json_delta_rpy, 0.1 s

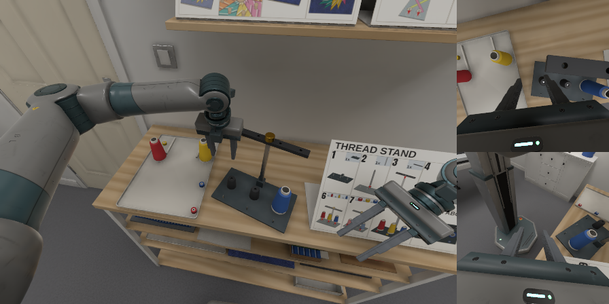R 332 -270 146, -35 69 -64, 89 45 0, 49. L 593 73 155, 21 -3 -98, -15 -99 0, 60. Base. Head 6 45. Camera 136 7 626, 70 7 -71, 10 -99 0

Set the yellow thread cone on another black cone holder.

{"left": {"position": {"x": 17.0, "y": 15.2, "z": -1.8}, "rotation": {"roll": -0.1, "pitch": 0.3, "yaw": -0.1}}}
